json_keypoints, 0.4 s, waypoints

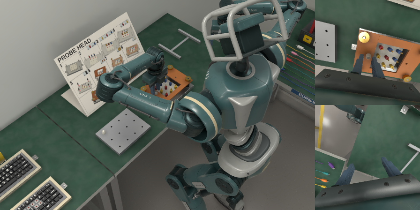R 316 -327 130, 0 0 -100, 79 61 0, 80. L 374 74 87, 0 0 -100, 0 -100 0, 24. Base. Camera -385 871 1357, 43 -45 -78, -74 -68 -1
{"right": {"points": [315.8, -327.5, 250.0, 276.7, -357.8, 129.9, 355.2, -296.6, 130.1]}, "left": {"points": [374.1, 74.2, 206.8, 373.7, 52.1, 86.8, 373.7, 96.5, 86.8]}, "base": [0.0, 0.0, 0.000]}

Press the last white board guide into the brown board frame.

{"right": {"points": [315.7, -327.2, 250.0, 276.7, -357.5, 129.9, 355.2, -296.4, 130.1]}, "left": {"points": [394.5, 222.9, 216.9, 393.9, 198.6, 96.9, 393.9, 247.7, 97.0]}, "base": [-0.2, 0.1, 0.000]}
